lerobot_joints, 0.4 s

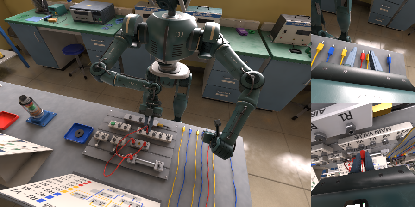R joints 70 16 -94 106 26 -88 94, 486 3 75, 67 0 -74, 0 100 0, 13. L joints 82 38 -113 60 117 -109 20, 399 326 50, -76 -1 -65, 0 100 -1, 36. Torso joints 387. Base. Camera 860 143 710, -65 -17 -74, -27 96 1
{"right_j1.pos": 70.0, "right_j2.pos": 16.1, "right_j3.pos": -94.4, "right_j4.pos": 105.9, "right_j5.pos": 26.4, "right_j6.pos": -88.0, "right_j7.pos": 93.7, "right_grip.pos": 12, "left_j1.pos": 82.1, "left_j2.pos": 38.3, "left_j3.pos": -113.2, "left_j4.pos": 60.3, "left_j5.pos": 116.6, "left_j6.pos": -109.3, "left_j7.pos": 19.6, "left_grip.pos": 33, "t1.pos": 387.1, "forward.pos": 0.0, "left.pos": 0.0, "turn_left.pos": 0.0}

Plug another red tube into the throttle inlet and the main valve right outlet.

{"right_j1.pos": 69.2, "right_j2.pos": 15.9, "right_j3.pos": -94.9, "right_j4.pos": 105.2, "right_j5.pos": 25.6, "right_j6.pos": -87.3, "right_j7.pos": 93.9, "right_grip.pos": 0, "left_j1.pos": 82.1, "left_j2.pos": 38.2, "left_j3.pos": -113.2, "left_j4.pos": 60.1, "left_j5.pos": 116.6, "left_j6.pos": -109.3, "left_j7.pos": 19.5, "left_grip.pos": 33, "t1.pos": 386.9, "forward.pos": 0.1, "left.pos": 0.0, "turn_left.pos": 0.0}
